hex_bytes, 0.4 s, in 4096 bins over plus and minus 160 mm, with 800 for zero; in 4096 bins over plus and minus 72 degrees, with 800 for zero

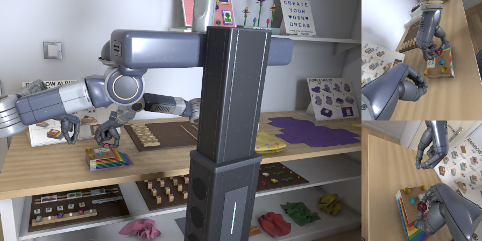R -262 481 1094, 1 100 0, -93 1 36, 12, tips 18 28 106, 18 64 108, 6 45 62, -10 42 56, -22 42 51. L -395 448 1068, 0 100 0, -56 0 -83, 0, tips 15 -43 124, 24 -51 125, 7 -51 125, -10 -42 60, -22 -40 54. Base. Camera 556, 2 30 95, 100 -6 0

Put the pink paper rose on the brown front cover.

7F67FD89E88F8337F3FFF7F280480080080080080080080080580E7F7800800800800800800800800800FFF800800800800800800800800800800800800800800800800800800
